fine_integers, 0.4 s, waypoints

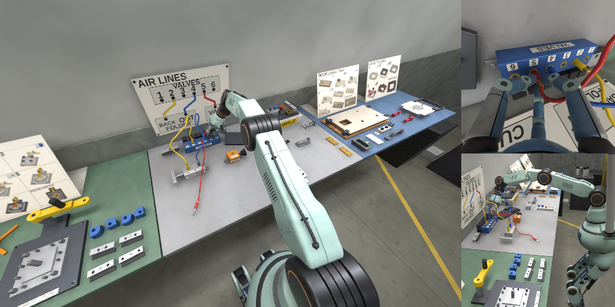R 727 -9 927, 24 41 -88, 44 76 48, 8, tips 0 -11 146, 10 8 147, -9 7 147. Base. Head -25 48. Camera 41 177 1522, 61 -28 -74, -42 -91 0
72715,-883,92652,7562,28249,7118,769,0,-1127,14581,986,789,14692,-936,692,14656,0,0,0,-4361,8390

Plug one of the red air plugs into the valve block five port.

72738,-778,93255,7620,28345,7080,0,0,-718,14428,95,19,14210,-209,99,14288,1,-1,0,-4340,8386
